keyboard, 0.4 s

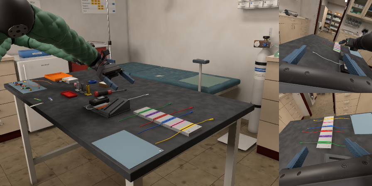R -78 264 1003, 72 50 -48, -55 0 -83, 110. L -194 219 1313, 82 7 -57, -57 -5 -82, 110. Camera 391, -1 29 96, 100 3 0

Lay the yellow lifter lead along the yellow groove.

esc
